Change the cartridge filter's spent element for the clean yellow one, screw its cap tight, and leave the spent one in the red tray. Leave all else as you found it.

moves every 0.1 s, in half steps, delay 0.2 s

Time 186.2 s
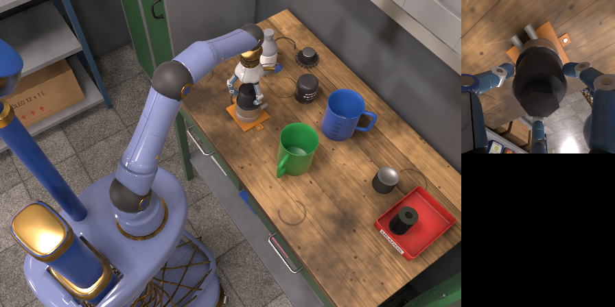C560 R515791479500600500453500412074t500455646i540523646m462522646e467703418

R500500498500392500500t500499501e521500482
R500500500500390500500
R502500500498390500500i501499500
R500500500498390500500
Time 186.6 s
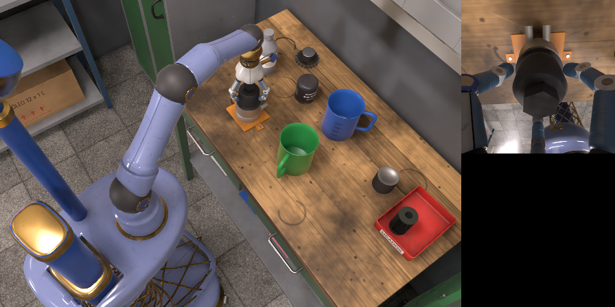C560 R515791479500600500524500403076t500454646i540524646m460523646e470703415

R500500500500390502500
R500500498500388502500
R500500498500390500500e523504484
R500500500498390500500t500499500
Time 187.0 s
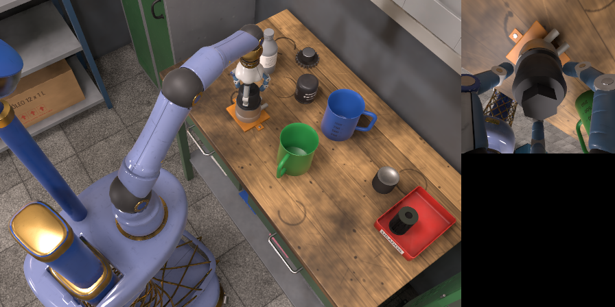C560 R515791479500600500582500443076t500454647i540523646m460523646e473703414

R502500500498390500500
R500500500500388500500
R500500500500388502500
R500500500498390502500e525510486
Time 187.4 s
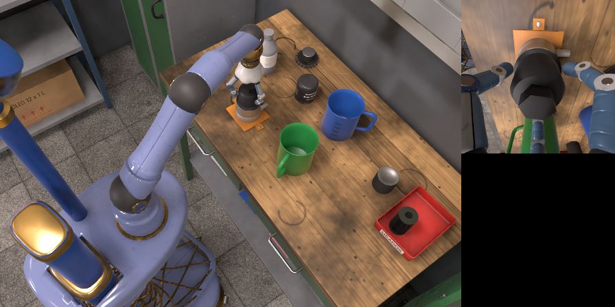C560 R515791479500600500595500532076t500453647i540523646m460523646e478705410

R500500500498390500500
R500500500500390500500
R498500500500390500500
R500500500498390500500e527516486
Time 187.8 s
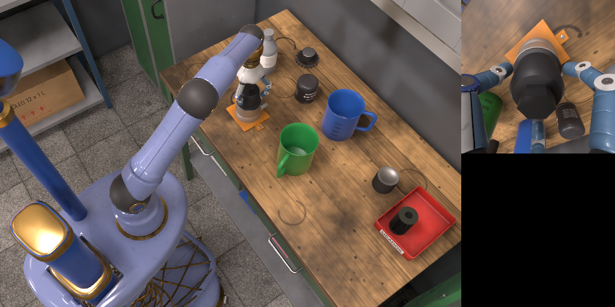C560 R515791479500600500540500591076t500453647i540523646m460523646e483707407

R500500500498390500500
R500500500498390502500
R500500500500390502500
R500500500500390500500
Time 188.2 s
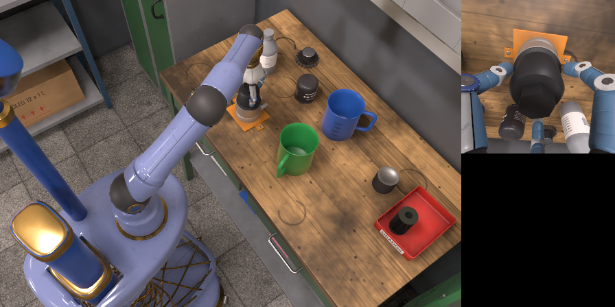C560 R515791479500600500460500592076t500453647i540523646m460523646e488710404

R500500500500390500500
R498500500498390500500e527524490
R500500500498390500500
R502500500500390500500
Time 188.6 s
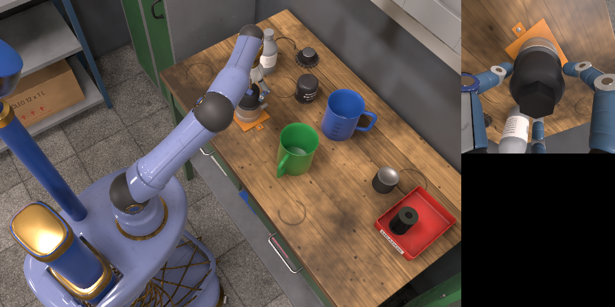C560 R515791479500600500410500543076t500453647i540523646m460523646e491712402

R500500500500390500500
R500500498500390500500
R500502500498388500500e523526492
R500500500498396500500t500503500i497499500m502499500
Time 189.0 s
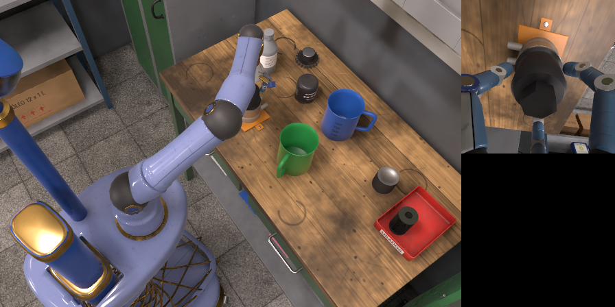C560 R515791479500600500407500462076t500453647i540523646m460523646e496717400

R500500500500434500500t500508500i492496500m507496500
R498500500500470500500t500503500i496498500m504498500
Rt500515497i481489495m519489495
Rt500526491i466480486m533482486
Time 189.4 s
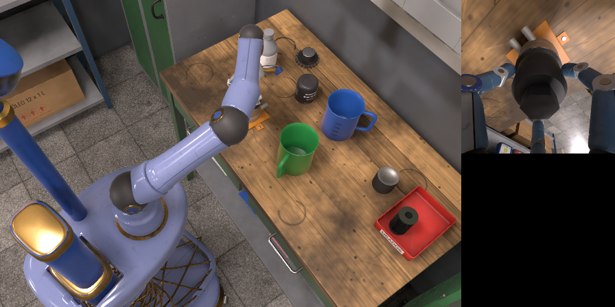C560 R515791479500600500447500415068t500458647i537522647m463520646e500721399

Rt500536485i456474474m543476475
Ri456475475
R500498500500508500500t500534486
R500498500502544500500t500533486m542477476
R500498500502582500500
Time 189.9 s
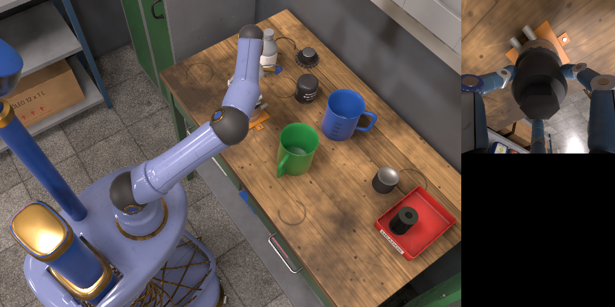C560 R515791479500600500448500415064t500461646i536521646m466519646e500722399

R500498500500602500500e482482505
R498498500500606500500
R498498500502606500500
R498498500502606498500
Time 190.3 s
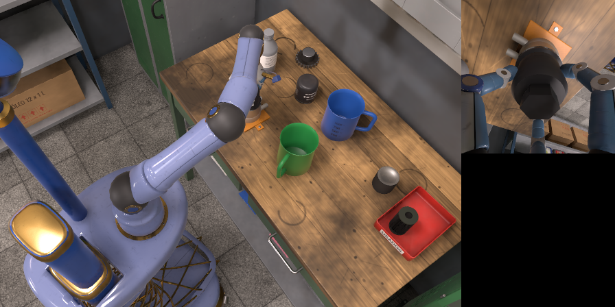C560 R515791479500600500408500461063t500461646i536520646m466519646e497718400

R498498498502606498500e480480506
R498498500502606500500
R498496500502606500500
R496496500500606498500
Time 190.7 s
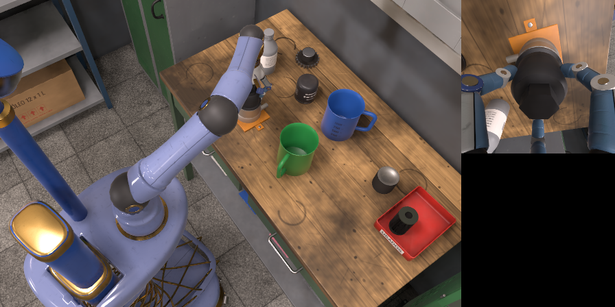C560 R515791479500600500407500538063t500461646i536520646m466519646e492713402

R496496500500606498500
R496496502502606500500
R496496502502606498500e481486510
R496496502500606498500
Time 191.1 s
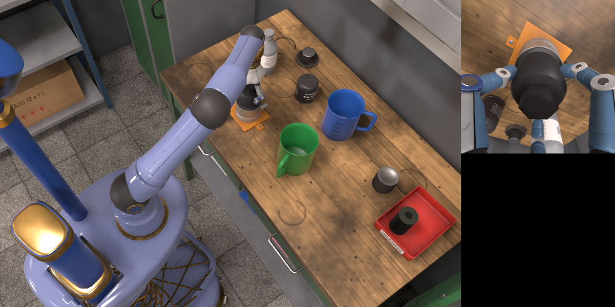C560 R515792479500600500462500592063t500460646i536520646m466519646e487709405

R496496502500606498500
R496496502500606498500
R496496504502606498500
R496496504502606498500
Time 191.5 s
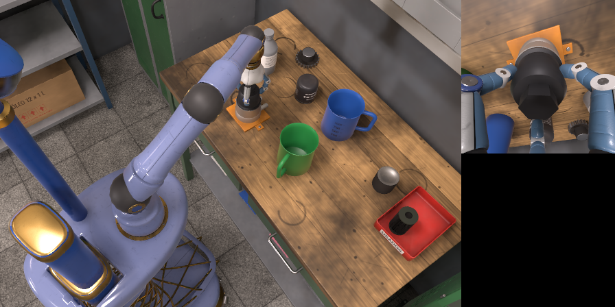C560 R515792478500600500539500592063t500460646i535520646m465518646e483707407

R496496504500606500500i457477476m543479476
R498496504500606500500
R498496504500604498500e483494511
R498496504500606498500
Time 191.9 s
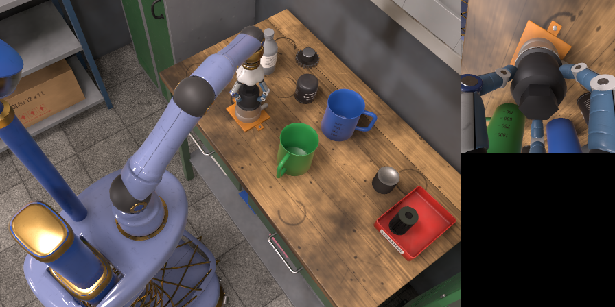C560 R515792478499600500589501546063t500460646i535520646m465518646e479705409

R498496504500606498500
R498496504500606498500
R500496504502606500500
R500494504502606500500
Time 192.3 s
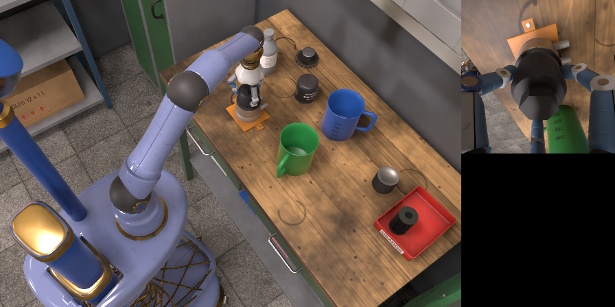C560 R515792478500600500592500460063t500461645i535521646m465519646e474704413

R500494504500606500500
R500494502500606498500e487498509
R500494502502606498500
R500494502502600500500
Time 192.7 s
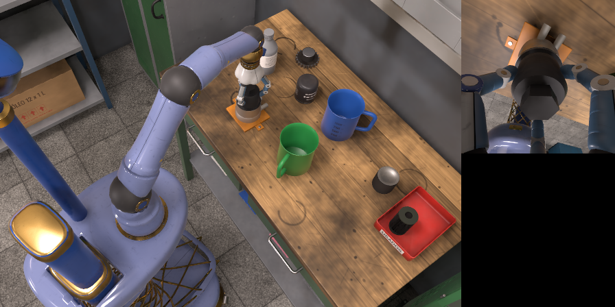C560 R515792479499600500545500411063t500461645i535521646m465519646e471703415

R500494502502578500500
R502494500500554500500
R504494500500542500500t500531487i452481475m538473476
R504494500500538500500i449485475m535469476
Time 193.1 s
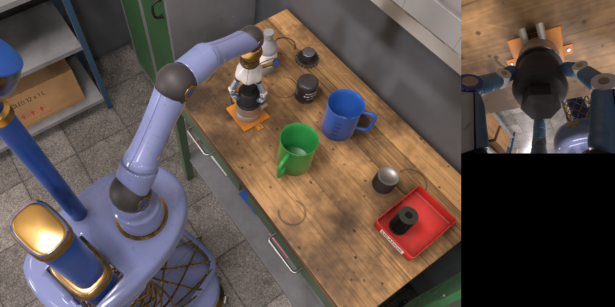C560 R514792479500600500473500404063t500462645i540516646m471524646e468703418

R504494498502526498500t500531488i447489475m532465477
Ri446492475m530462477
R504494496500508500500i445493474m529460476
Ri444494474m528459476
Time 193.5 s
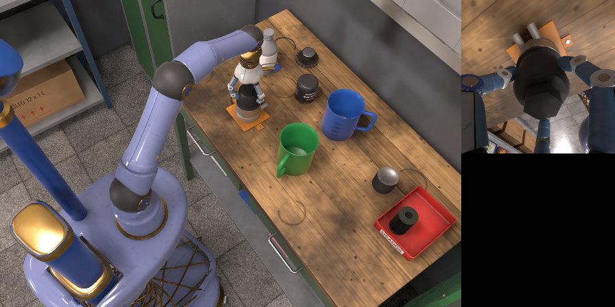C560 R514792479500600500456500410064t500463645i543511646m475530645e467703418

Rt500524492i452493481m526466482
Rt500508498i485495497m510490497
Rt500499500i501500500m500501500
Rt500499500i501501500m499501500
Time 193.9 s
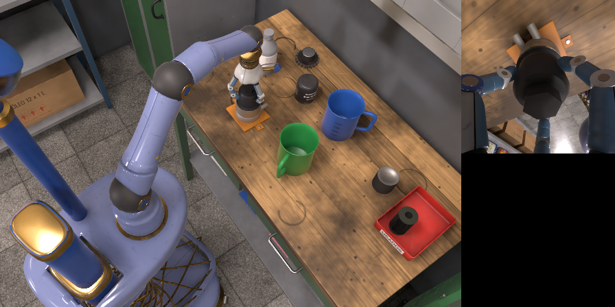C560 R514792479500600500456500410065t500462645i543511646m475529645e467703418

Rt500499500i501502500m498500500
Rt500499500i502502500m499500500
Rt500498499i502502500m499500499
Ri500501500m499500499
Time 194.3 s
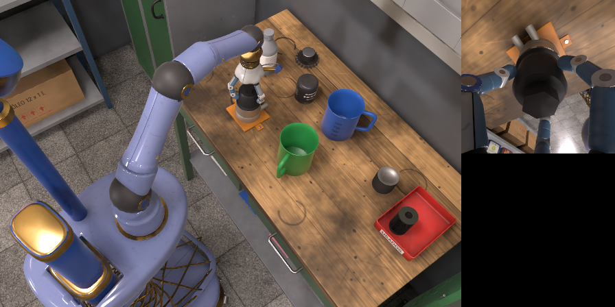C560 R515792479500600501453501412070t500459646i544512646m472532646e467703418

R500498500t500498499i500501500m498500499
R500484500500496500500t500492501i502507501m488500501
R500468500500490500500t500487502i506512501m482500502
R498448498500486500500t500483502i510515501m479501502
R498434498502482498500t500482501i513514500m480504500
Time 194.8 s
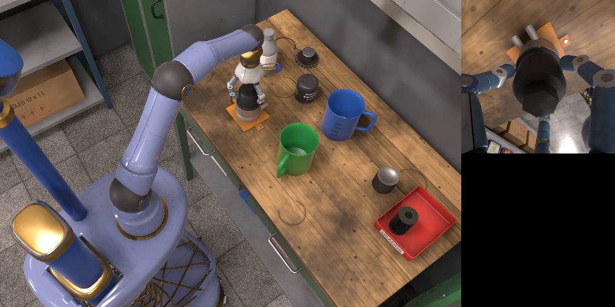C560 R515790479500600500454500411076t500455645i545515646m468532645e467702418

R496436494505484494500t500483500i514513499m482506499
R493444491513486487500t500483500i515511499m483507499
R489454487518488480500t500487501i512509500m486506500
R487462483524490476500t500492500
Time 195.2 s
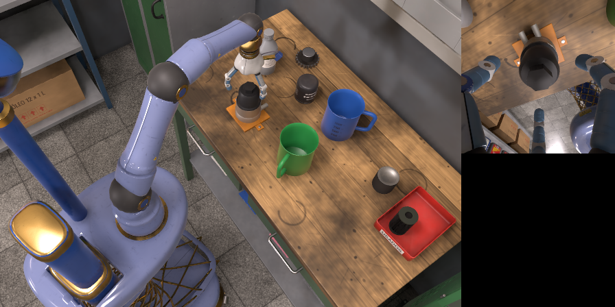C560 R515778479503600503464503407118t500433647i559532647m443535647e464699414

R487466483526492476500t500495499
R486464481526492476500
R486464481526492476500
R487466483526492474500
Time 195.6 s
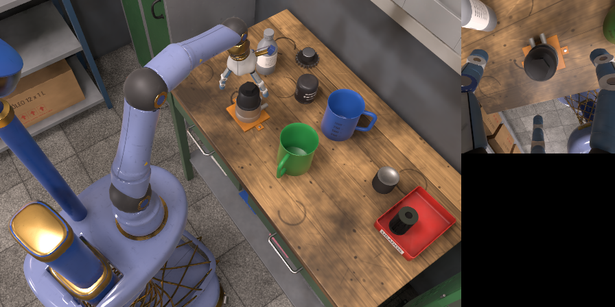C560 R512768476520595522475527407142t500419647i571541647m429541647e450688397

R487466483526492474500
R487466483526490476500
R489468483526490476500
R489470483524492476500
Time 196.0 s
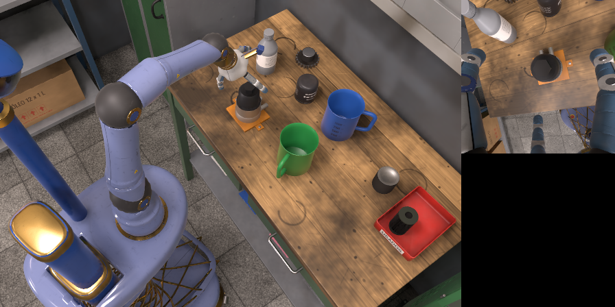C560 R510761472536584542488548413142t500418646i571541647m429541647e439684383

R491474487518494480500
R493482491515496487500
R498492496507498493500
hold
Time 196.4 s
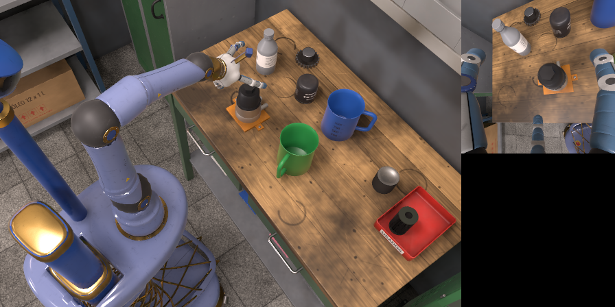C560 R508754470546569556502562422142t500418646i571541647m429541647e431684374

hold
hold
hold
hold
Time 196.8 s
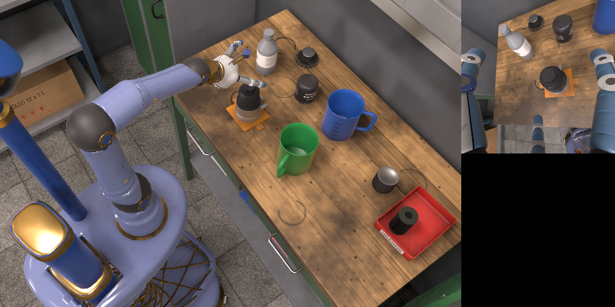C560 R508754469547567558504564423142t500418646i571541647m429541647e431684373

hold
hold
hold
hold
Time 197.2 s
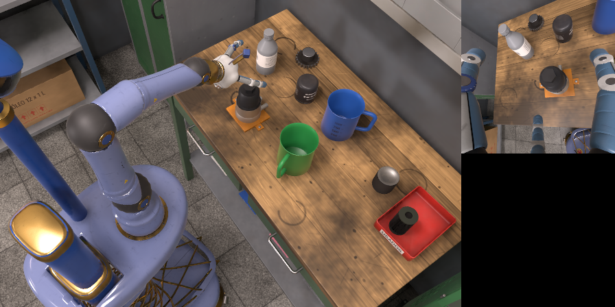C560 R508754469547567558504564423142t500418646i571541647m429541647e431684373

hold
hold
hold
hold
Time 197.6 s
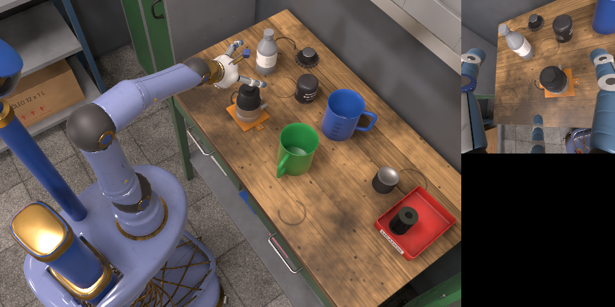C560 R508754469547567558504564423142t500418646i571541647m429541647e431684373

done
